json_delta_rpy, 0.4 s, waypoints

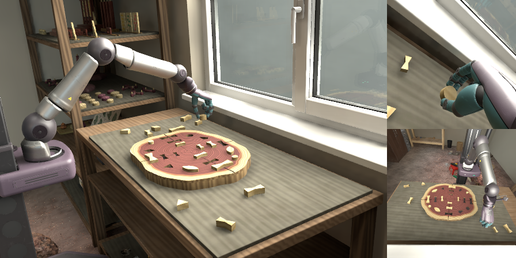R 750 21 95, 0 0 -100, 100 -2 0, 25, tips 17 28 125, 21 68 126, 3 67 126, -10 40 66, -22 39 60. Base. Camera -97 -1412 582, 46 83 -31, 86 -50 -6

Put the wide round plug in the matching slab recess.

{"arm": {"position": {"x": -82.9, "y": -57.1, "z": 0.9}, "rotation": {"roll": 0.0, "pitch": 0.4, "yaw": -4.0}, "grip": 0.10, "thumb": {"thumb_x": -0.3, "thumb_y": 17.5, "thumb_z": -4.9}, "index": {"index_x": -0.3, "index_y": -6.6, "index_z": -1.6}, "middle": {"middle_x": 0.8, "middle_y": -9.9, "middle_z": -3.7}, "ring": {"ring_x": 0.0, "ring_y": 0.0, "ring_z": 0.1}, "little": {"little_x": 0.6, "little_y": -0.2, "little_z": -0.4}}, "base": {"forward": 0.0, "left": -0.1, "turn_left": 0.0}}
